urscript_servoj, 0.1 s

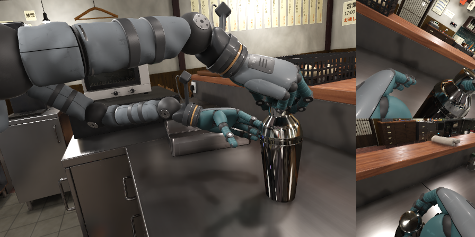R joints 87 2 -78 37 -129 49 -94, 718 2 205, 33 50 -80, 86 -51 3, 35, tips 16 21 124, 24 71 125, 7 70 125, -10 43 56, -22 42 51. L joints 44 19 -37 69 22 -27 92, 679 67 121, 50 -76 -41, -84 -55 0, 96, tips 15 12 123, 21 -102 125, 4 -107 125, -13 -107 121, -29 -104 102. Torso joints 727. Camera 533 -424 316, -4 96 -26, 99 0 -12
servoj([1.5132, 0.0432, -1.3651, 0.6426, -2.2583, 0.8593, -1.6391]) # right
rq_move(162) # right
set_thumb([0.016, 0.021, 0.124]) # right
set_index([0.024, 0.071, 0.125]) # right
set_middle([0.007, 0.070, 0.125]) # right
set_ring([-0.010, 0.043, 0.056]) # right
set_little([-0.022, 0.042, 0.051]) # right
servoj([0.7613, 0.3276, -0.6504, 1.2012, 0.3755, -0.4770, 1.5970]) # left
rq_move(0) # left
set_thumb([0.015, 0.012, 0.123]) # left
set_index([0.021, -0.102, 0.125]) # left
set_middle([0.004, -0.107, 0.125]) # left
set_ring([-0.013, -0.107, 0.121]) # left
set_little([-0.029, -0.104, 0.102]) # left
set_torso([0.727])

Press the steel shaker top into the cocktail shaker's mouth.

servoj([1.4928, 0.0646, -1.3623, 0.6619, -2.2558, 0.8400, -1.6310]) # right
rq_move(201) # right
set_thumb([0.019, 0.057, 0.112]) # right
set_index([0.021, 0.053, 0.120]) # right
set_middle([0.006, 0.052, 0.119]) # right
set_ring([-0.011, 0.043, 0.056]) # right
set_little([-0.021, 0.041, 0.052]) # right
servoj([0.7638, 0.3267, -0.6518, 1.1969, 0.3781, -0.4756, 1.5957]) # left
set_index([0.021, -0.105, 0.124]) # left
set_little([-0.028, -0.105, 0.102]) # left
